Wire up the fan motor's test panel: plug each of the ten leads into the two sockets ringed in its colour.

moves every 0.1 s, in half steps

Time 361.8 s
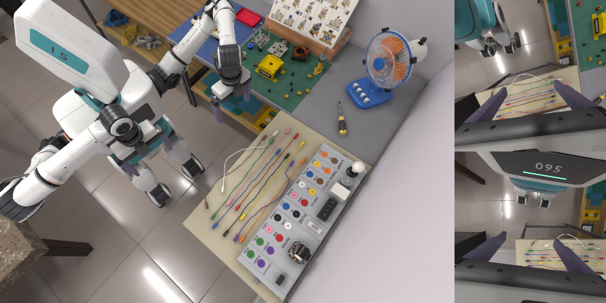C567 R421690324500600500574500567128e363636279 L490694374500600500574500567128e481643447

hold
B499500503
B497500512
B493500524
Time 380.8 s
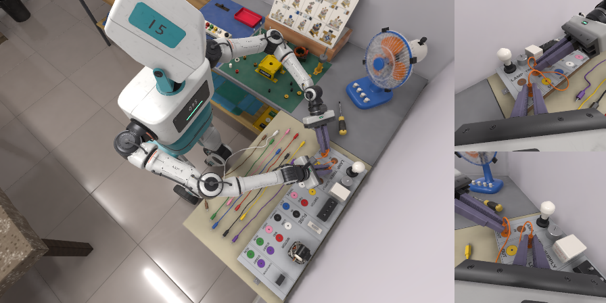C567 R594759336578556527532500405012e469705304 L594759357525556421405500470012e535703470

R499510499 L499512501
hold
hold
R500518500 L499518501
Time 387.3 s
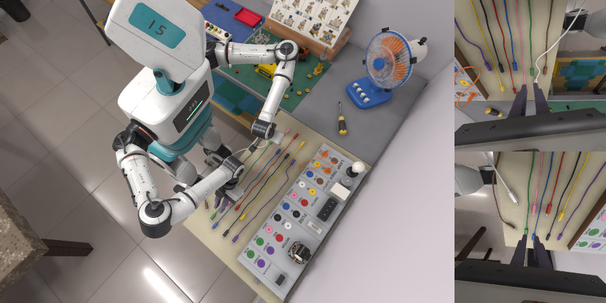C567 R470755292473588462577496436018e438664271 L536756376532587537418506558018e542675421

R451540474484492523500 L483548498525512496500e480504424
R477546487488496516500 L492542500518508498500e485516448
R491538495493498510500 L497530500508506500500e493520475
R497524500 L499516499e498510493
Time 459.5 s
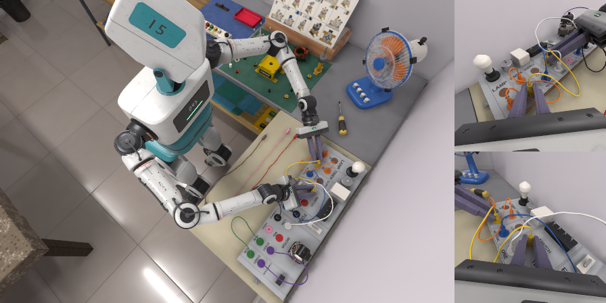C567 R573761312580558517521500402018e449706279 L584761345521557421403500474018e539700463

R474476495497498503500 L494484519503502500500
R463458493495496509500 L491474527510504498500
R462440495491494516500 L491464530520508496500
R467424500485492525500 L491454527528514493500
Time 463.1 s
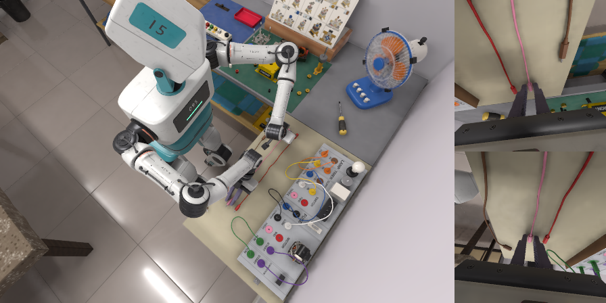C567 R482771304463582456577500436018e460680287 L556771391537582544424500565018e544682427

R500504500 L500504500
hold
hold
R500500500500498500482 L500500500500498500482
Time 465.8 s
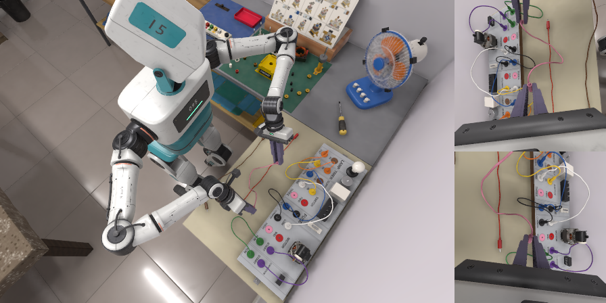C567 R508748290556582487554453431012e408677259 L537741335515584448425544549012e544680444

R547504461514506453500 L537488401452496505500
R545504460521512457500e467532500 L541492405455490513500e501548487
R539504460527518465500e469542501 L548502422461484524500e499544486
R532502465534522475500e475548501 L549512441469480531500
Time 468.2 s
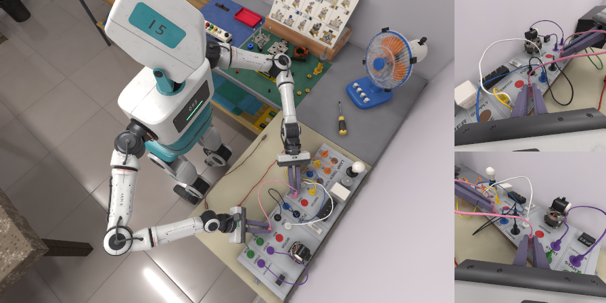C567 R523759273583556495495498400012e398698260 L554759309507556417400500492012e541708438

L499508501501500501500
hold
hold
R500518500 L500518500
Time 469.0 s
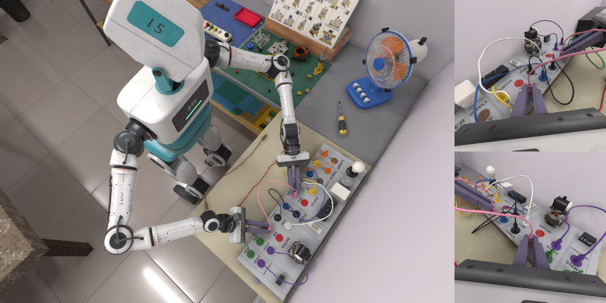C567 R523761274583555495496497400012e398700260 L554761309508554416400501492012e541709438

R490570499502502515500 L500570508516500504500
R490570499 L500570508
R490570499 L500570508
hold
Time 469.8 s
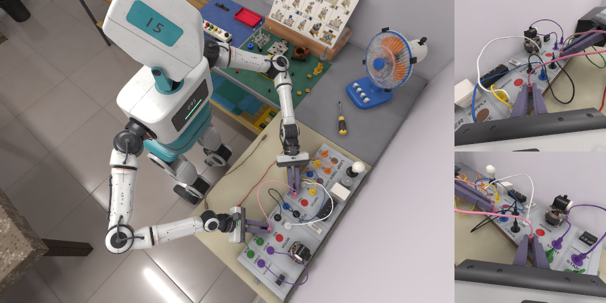C567 R523762274584555494496497400012e398702260 L554762309508554416400501492012e541710438

R487578499 L500578511
hold
hold
hold
hold
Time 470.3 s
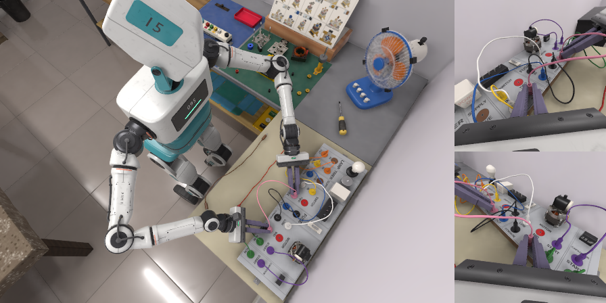C567 R523762274584555495496497400012e399702260 L554762309507554416400501492012e541710438

R492556500505502515500e515492498 L500556508517498505500e501498490
R494534500505502513500e508486497 L500534506513498504500e503492494
R497516500505500510500 L500516503510500504500
R500502500503500506500 L500502500506500503500
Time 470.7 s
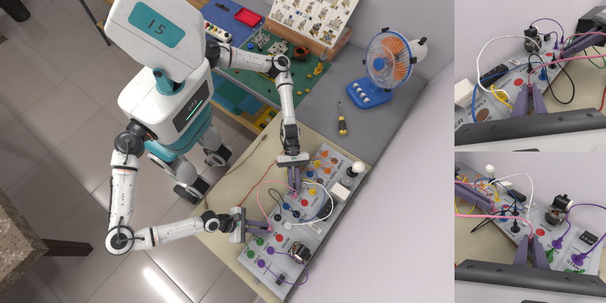C567 R523762273583556495495498400012e398700260 L554762309507556417400500492012e541709438

R500498500 L500498500
hold
L500498500500500500500
hold
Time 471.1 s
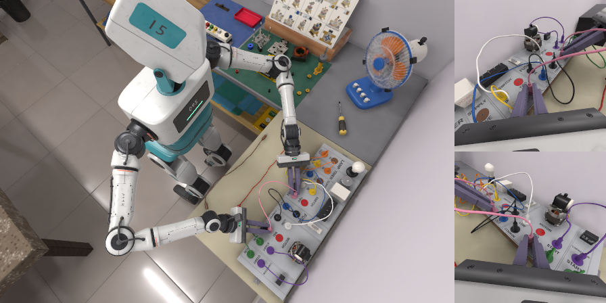C567 R524762273582557495495499400012e399699260 L554762309507557418400500492012e541708438

hold
R500498500499500499510 L500498500499500499510
R500498500499500499506 L500498500499500499506
hold
hold
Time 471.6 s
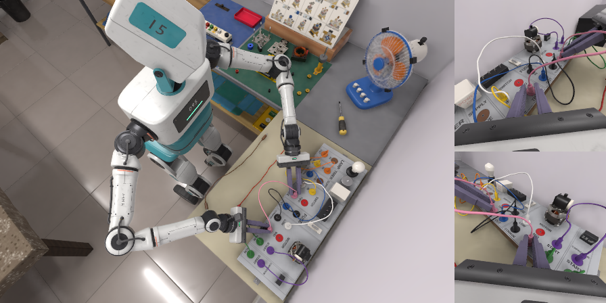C567 R524762273582557495495498400012e399699260 L554761309507556418400500492022e541708438

hold
hold
R497502500 L500502503
R492496500 L499494510
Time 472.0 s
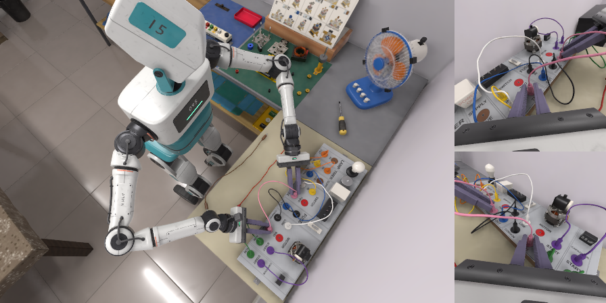C567 R523761273582557495495498400018e399699260 L554761309507556418400500492018e541708438

R483490501500500503500 L498486520501500501500
R475478501498496509500 L496470531507504498500
R468468503493492513500 L495454538515506495500
R469454501490490523500 L493438534525510493500
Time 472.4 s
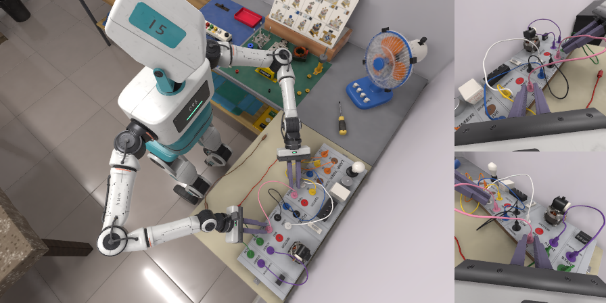C567 R518756274579561496498496400018e395693259 L553755316506561421400502494018e542703443

R473446503487486532500 L490426529532514492500
R476438508485482537500 L486420536538516489500
R474434514483480542500e540436501 L481420550542516487500
R466436523482480543500e543436504 L480428569545518487500
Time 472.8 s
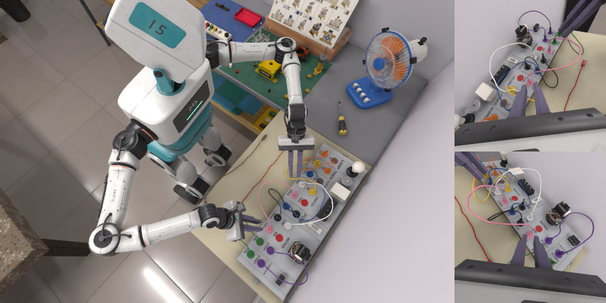C567 R512743275561579497513486402018e399680259 L550738324505579439401511506018e545687440

R455444532482480543500e544440508 L486436583545518487500
R448452539482482543500 L497442589545518487500
R448456545483482542500 L505450592545518487500
R451464550483480542500 L515474593545516487500e493454496
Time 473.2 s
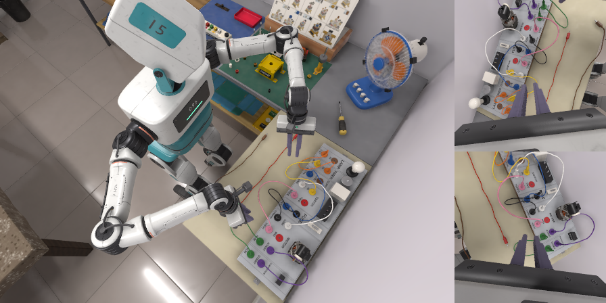C567 R502732284534594492532480407018e409668261 L549725343508594467404516524018e544673440

R457476553482480543500 L521502593545516487500e493464499
R465506552482482543500 L526534587545518487500
R475534548482482543500 L529558581545518487500
R485558537481482542500 L530572574543516485500
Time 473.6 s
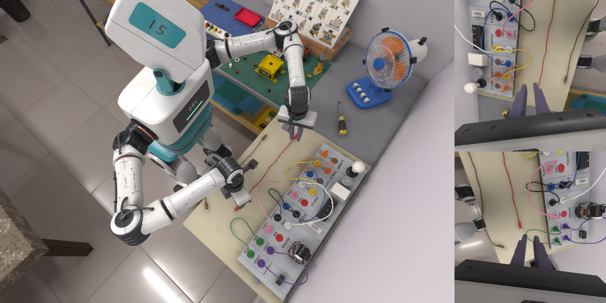C567 R494732295505598482552482416018e427660267 L555730362516599498411515542018e543669439

R490572526482480540500 L530578571543516485500
R495580514483480542500 L533578568542516487500
R499582507483482539500e594536554 L532576562542516487500
R500578503484484535500e583540555 L526574551539516487500
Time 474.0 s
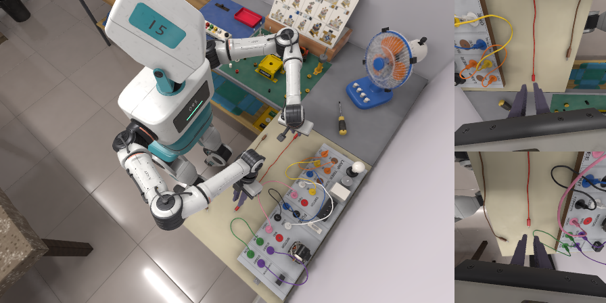C567 R492749299478592468568491427018e448666278 L562747377527593526418508557018e544673434

R500568500486484530500 L519570539535514489500
R501558501490486526500 L512562522527510492500
R503546500491490519500 L505554510520508494500
R501532499495496509500 L502538504510504495500
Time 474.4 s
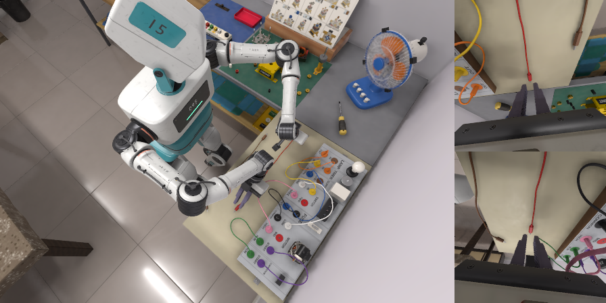C567 R493761299463583457576499434018e461675288 L564761383536583542424500565018e544680425

R500518500499498501500 L500522500504502498500
R500508500 L499510499
R500502500500500500500 L500504500
R500500500
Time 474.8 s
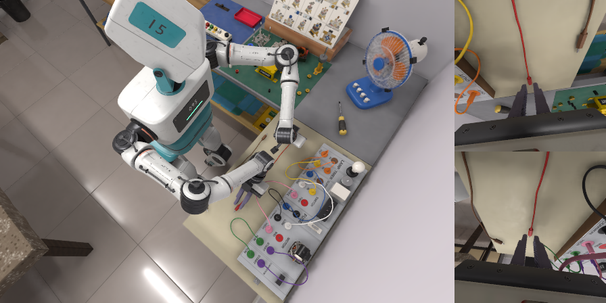C567 R492764299463582456576500435018e462677289 L564764383537582544424500565018e543681423

hold
R500502500
R499510499 L501508501
R496518496 L503518503
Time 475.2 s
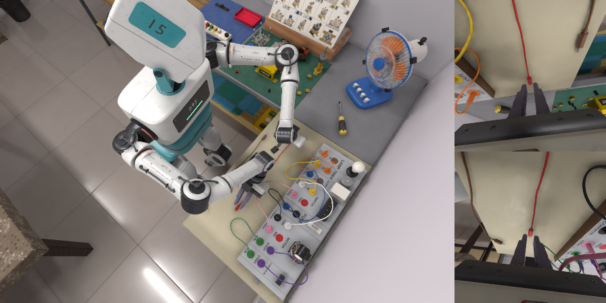C567 R492765299463582456576500435018e462677289 L565765383537582543424500565018e543682424

R496524496 L504526504
R496524496 L504526504
R497520497 L503520503
R499516499 L501514501499500499500
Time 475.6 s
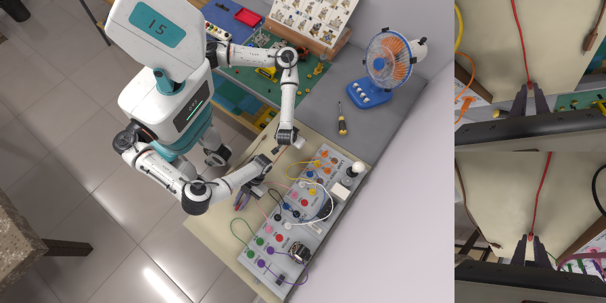C567 R491770298463582456576500435018e462680288 L566770384537582544424500565018e544684423

R500510500 L500510500
hold
hold
R500500500500500500482 L500500500500500500482
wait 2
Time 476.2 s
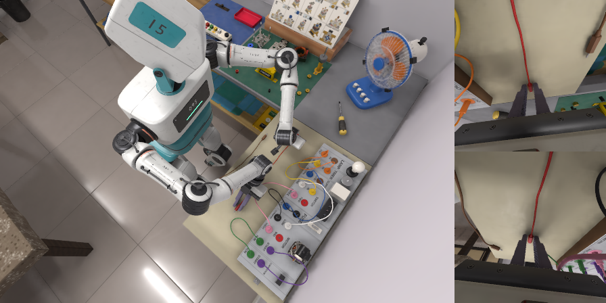C567 R491771298463582456576500435018e462681289 L566771384538582543424500565018e544685423

hold
hold
hold
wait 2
R500492500501498499500 L500488500499500501500
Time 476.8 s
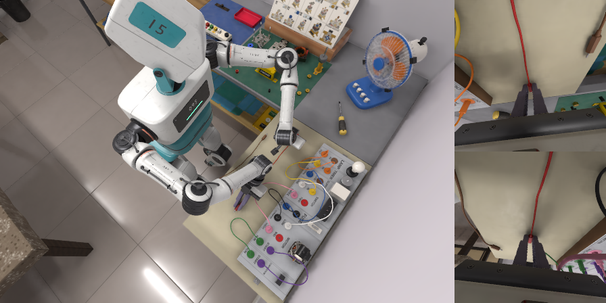C567 R491771298463582456576500435012e462681289 L566771384538582543424500565012e544685423

R500482500503498497500 L499472499496500502500
R501466499507500490500 L494452495489500503500
R504454498509502481500 L490440488480500506500
R510444495514504473500 L478432471474498511500
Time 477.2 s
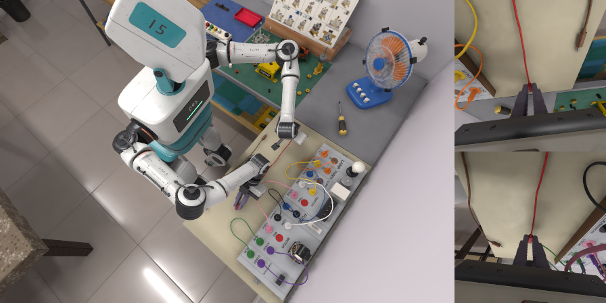C567 R492764297470586460576496435012e457675284 L564762383535587536424504565012e544680430

R519438491517504470500 L464432453467498513500
R535440483520504464500 L450442433462498514500
R550446478520502461500 L441454419458500516500
R558450472519498458500 L445462409455504516500e498490517
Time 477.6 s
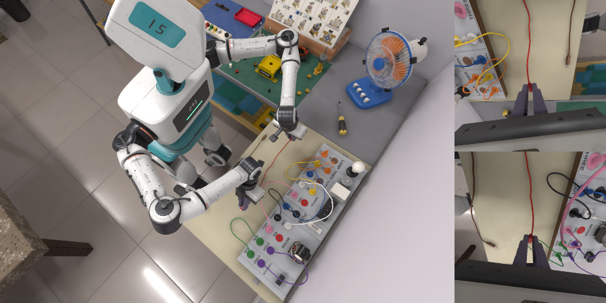C567 R499751294494596473572485432012e442668273 L554749369525596510423514562012e544675436

R561450466519496455500e423492459 L458466401452506513500e499500516
R559452465518494454500e419498461 L480470395451508509500e501512514
R557456465514492453500 L497472391451510506500
R555466464511492450500 L504474392451510503500
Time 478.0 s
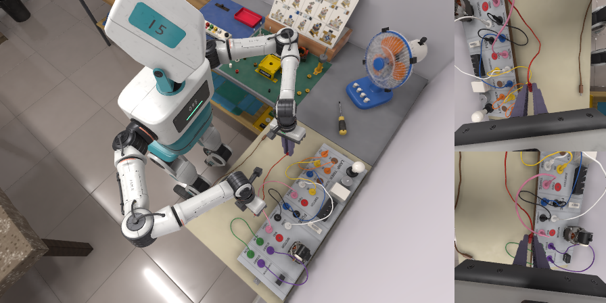C567 R512741287528595486567470432012e425668265 L548742347517595474425529559012e544677439

R555476461508492450500 L507476395449510502500
R553486457508494450500 L507482395449508499500
R553496454509498451500 L510486395449504502500
R550510454514506453500 L518492394451498506500
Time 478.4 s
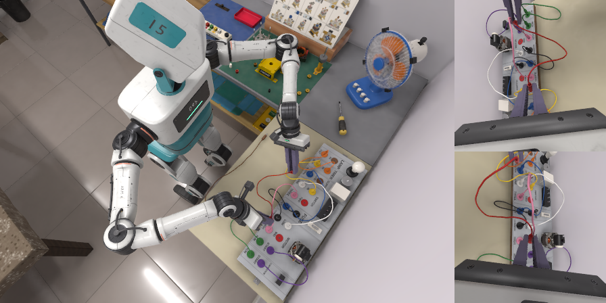C567 R524737277561579493555451432012e411676260 L549737323513579441427548548012e545684439

R545520457521512457500 L530500400454490515500
R531532466531516466500 L538512418461484524500
R520540475537520474500e484540499 L541522440469480531500
R513538480540524483500 L538536462477476536500e494542483
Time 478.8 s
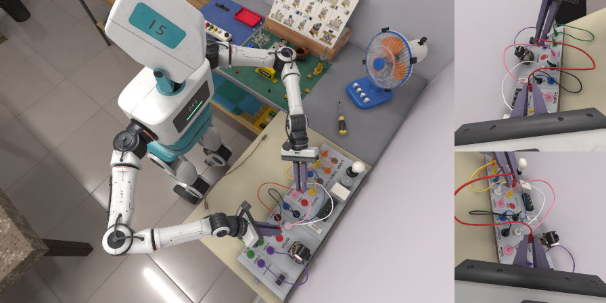C567 R531744270580561499533455417012e405686259 L557739305509561421415545526012e544696433

R511536483542526490500 L530546476485476540500
R506534484544526494500 L525550488488476543500
R505532488544524497500 L521548492490476543500
R504530490540524501500 L515546495496476540500
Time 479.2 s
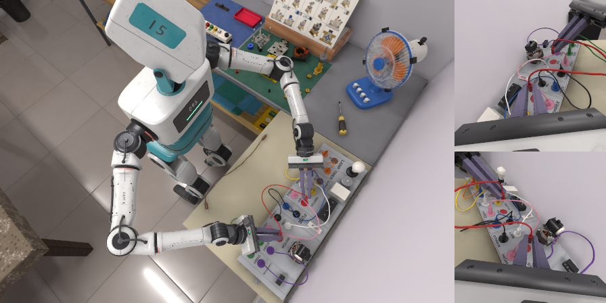C567 R533751266583556503514484402012e405693259 L562748302505555417402517506012e542704431

R502530491533520506500 L511544497503480535500
R501524493519512506500 L507534498502488521500
R500514497 L504522501
L499512501
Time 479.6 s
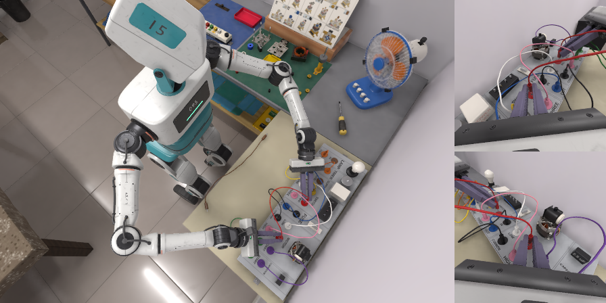C567 R533756265582558503504500400012e406695259 L564756301503557418400500496012e541708428

R500502500500500500500 L500504500501500499500
hold
hold
hold
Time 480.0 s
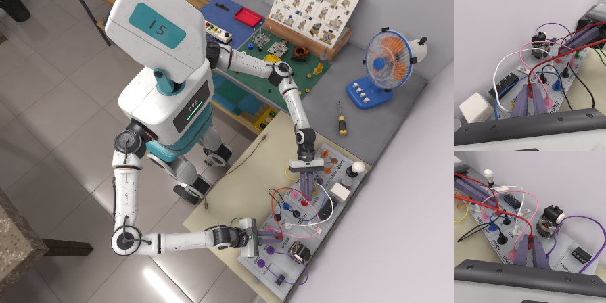C567 R533756265582558503504500400012e406695259 L564756301504557418400500496012e541708428

hold
hold
hold
hold
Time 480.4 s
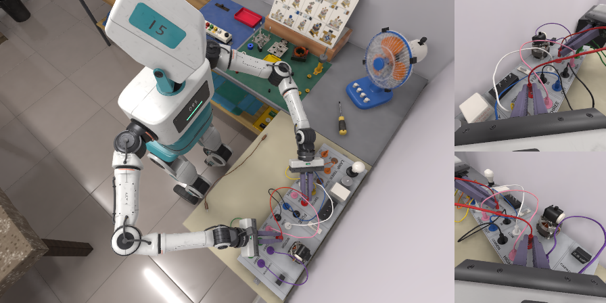C567 R533756265582558503504500400012e406695259 L564756301504557418400500496012e541708428

hold
R501504501501500499500 L500506500
R501510501504500498500 L499510499499500501500
R501512501504500498500 L499512499
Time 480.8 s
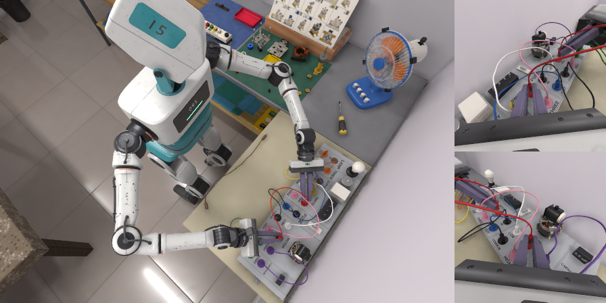C567 R533757265582557504504501400012e407695259 L564757301503557418400500496012e540709428

R500512500 L500512500
R500512500 L499512501
R500512500 L499514501
R497518500500500503500 L500518503503500500500
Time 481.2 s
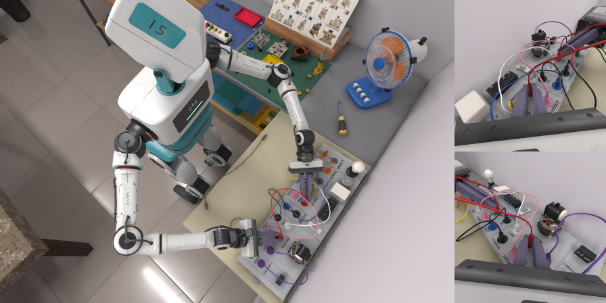C567 R534759265583556505504502400012e407696260 L564759301504556417400500496012e540711428

R497528500500500506500 L500528503507500501500
R494544500500500508500 L500546506
R492562500500500511500e516510504 L500562508510500501500
R489576500501500514500e519510503 L499576510514500502500
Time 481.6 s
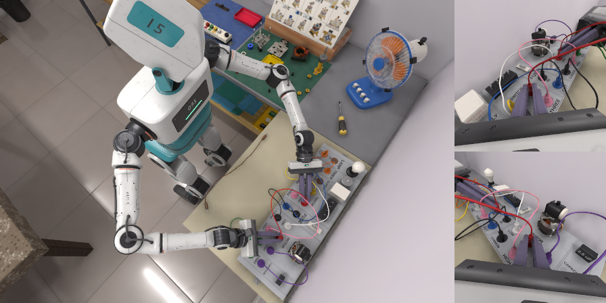C567 R533761265583555504504501400012e408697260 L564761301504555417400501496012e539712427

R487590499499500518500 L499590513519500503500
R487590499 L499590513
R487580499 L499580513
R492556500505500515500 L500556508514502505500
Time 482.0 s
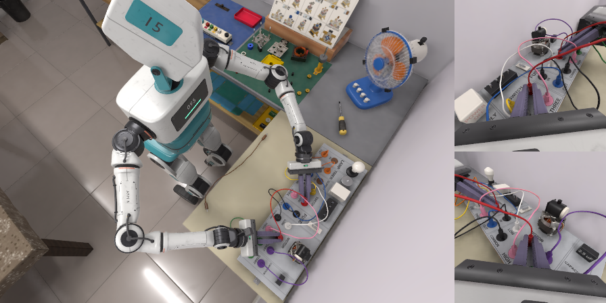C567 R533762265583555504504500400012e409698260 L564762301505555417400501495012e539713426

R496532499503500511500 L499530504510502504500
R497514500502502507500 L500514503507500504500
R500500500502502504500 L500500500506500503500
R500498500 L500498500
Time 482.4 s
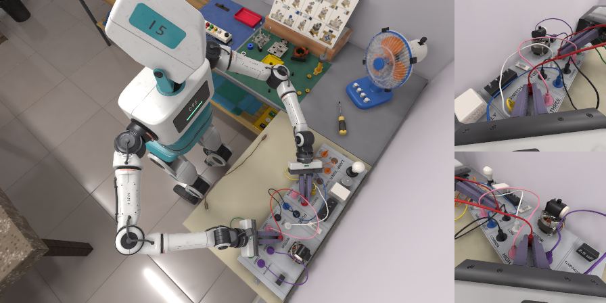C567 R534762265582557504504502400012e407698260 L564762301503556418400500496012e539712427

L500498500500500500500
hold
hold
L500498500500500500500
hold
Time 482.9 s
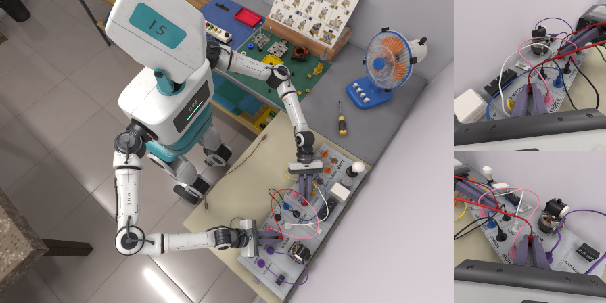C567 R534762265582557504504502400012e408697260 L564762301503557418400500496012e539712427

R500498500500500500510 L499498501500500500510
R500498500500500500506 L499498501500500500506
hold
hold
hold
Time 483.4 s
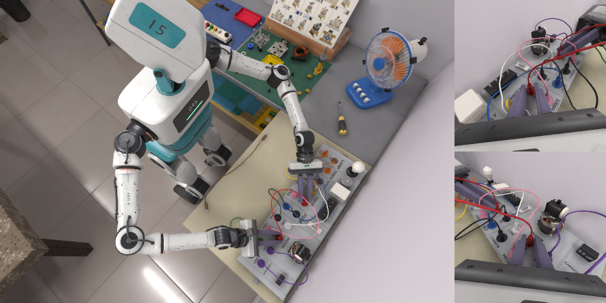C567 R534761265582557504504502400022e408697260 L564761301503557418400500496018e540711427

hold
hold
L500500500
hold
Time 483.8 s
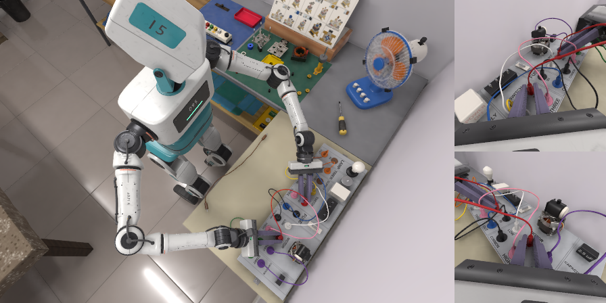C567 R534762265582557504504502400018e408697260 L564761301503557418400500496018e540711427

hold
R494496500 L500496506
R486490501 L499490516
R473476500496496502500 L498476528504502498500
R463460499490492507500 L496460537510504495500
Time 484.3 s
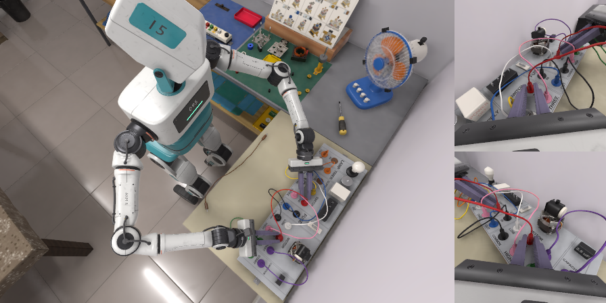C567 R530759265582558504505501400018e404696259 L564759304503558419400500497018e541709431

R460442502486486515500 L493440540517506494500
R468428506480480522500e490446496 L491424533527510492500
R467420513473474527500e499442499 L483416533534514490500e508452491
R457422520470472530500 L472420542538514489500e511414483
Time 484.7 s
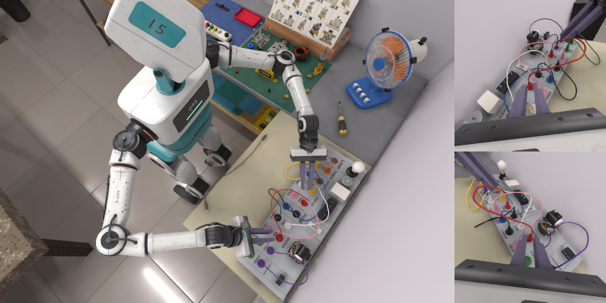C567 R523744266572570505520487403018e400685259 L561743312502571430400507504018e544698433

R445428528469472531500 L464428557541514488500
R433432534469472531500 L460428567539514487500
R429440538469472531500 L455440573538514489500
R427444538469472531500 L458442575538514489500
